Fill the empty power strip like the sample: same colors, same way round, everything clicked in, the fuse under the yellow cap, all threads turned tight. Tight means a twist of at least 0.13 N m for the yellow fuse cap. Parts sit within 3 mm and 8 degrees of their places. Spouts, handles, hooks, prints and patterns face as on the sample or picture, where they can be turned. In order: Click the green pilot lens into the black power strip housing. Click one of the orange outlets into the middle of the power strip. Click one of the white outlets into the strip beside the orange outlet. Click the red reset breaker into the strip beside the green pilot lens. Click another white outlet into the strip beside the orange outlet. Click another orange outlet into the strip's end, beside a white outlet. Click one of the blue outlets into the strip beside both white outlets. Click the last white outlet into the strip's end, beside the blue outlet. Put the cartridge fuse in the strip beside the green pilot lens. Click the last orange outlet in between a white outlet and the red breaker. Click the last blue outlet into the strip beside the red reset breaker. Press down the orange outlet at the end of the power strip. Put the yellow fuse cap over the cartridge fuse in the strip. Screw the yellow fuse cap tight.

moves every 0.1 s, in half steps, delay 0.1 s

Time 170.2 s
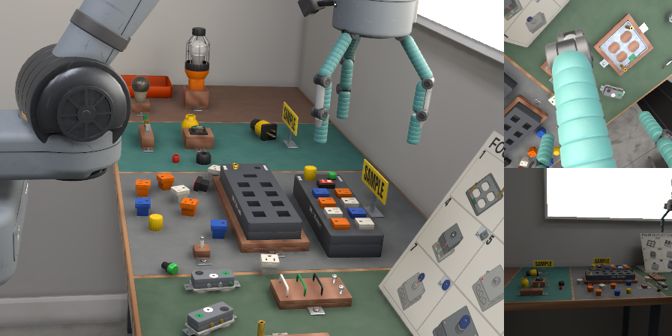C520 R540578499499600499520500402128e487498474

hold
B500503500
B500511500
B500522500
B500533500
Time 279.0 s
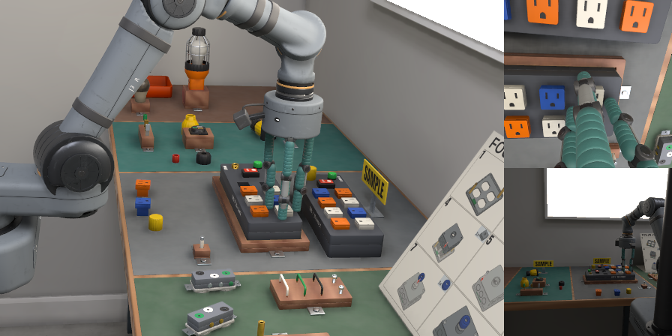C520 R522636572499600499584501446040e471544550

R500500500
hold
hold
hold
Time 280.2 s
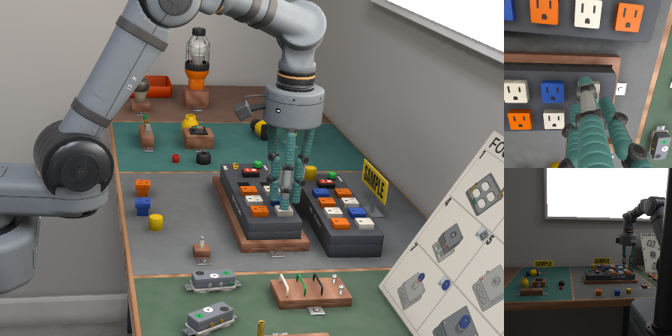C520 R523632571499600500584500446024e470543549

R500512500
R500510500
R500506500
hold
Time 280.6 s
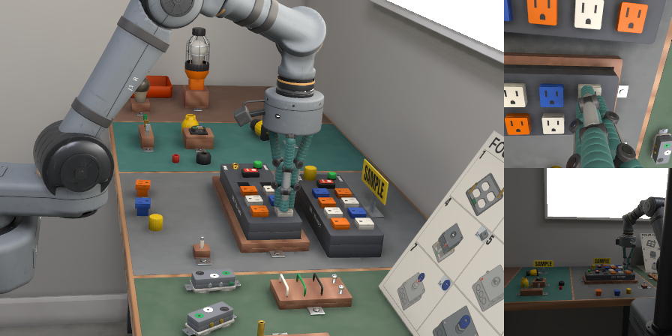C520 R523634571499600500584500446007e471543549

R500502500
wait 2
R500514500
R500524500
R500534500
R500540500
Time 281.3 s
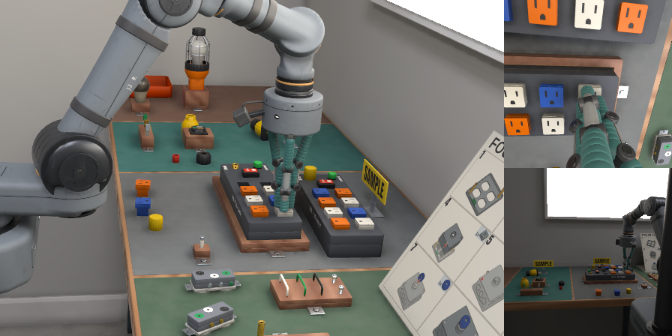C520 R523634571500600500584500446007e471543549

R500542500
hold
R500524500
R500508500
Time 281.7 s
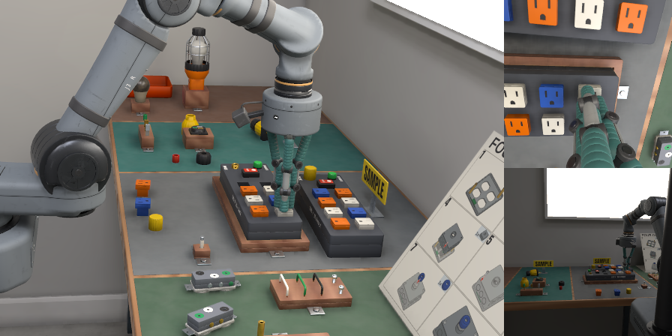C520 R523634571501600500584499446007e471543549

R500506500
R500504500
hold
hold
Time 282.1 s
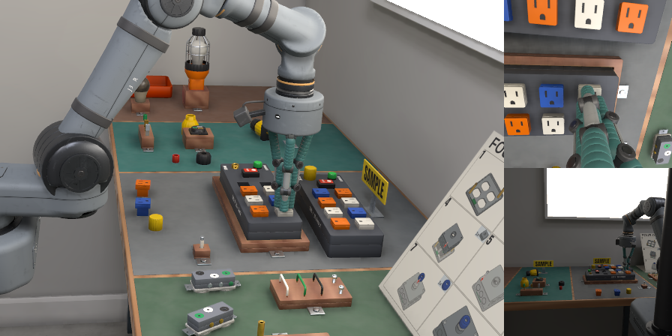C520 R523634571500600500584500446007e471544549

R500516500
R500526500
R500534500
R500542500
R500544500
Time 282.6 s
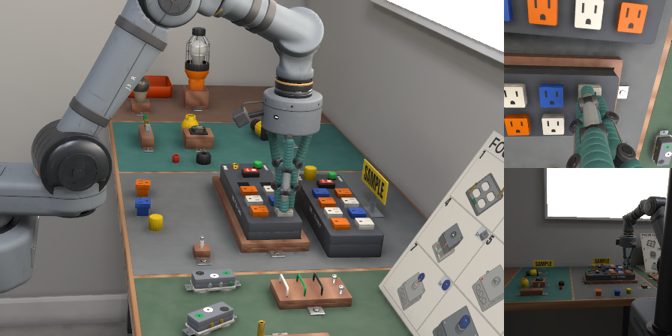C520 R523634571501600500584500446007e471543549

hold
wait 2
R500546500
R500544500
R500528500
